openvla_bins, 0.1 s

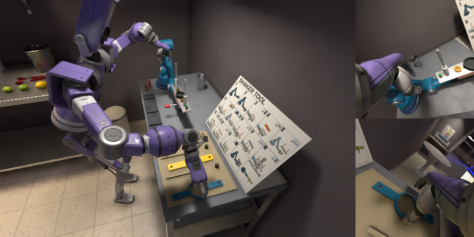R 92 285 786, 1 77 63, 32 60 -74, 94, tips 15 -8 124, 23 100 125, 6 102 125, -10 41 66. L -85 -378 1184, 1 75 66, -91 28 -31, 20, tips 15 -23 124, 15 -71 126, 6 -43 74, -10 -41 66. Base. Camera 796, -1 -76 -65

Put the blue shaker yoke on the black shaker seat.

128 129 129 128 128 128 255 128 128 128 128 128 128 128 128 128 128 128 128 128 128 128 128 128 128 52 128 128 128 128 128 128 128 128 128 128 128 128 128 128 128
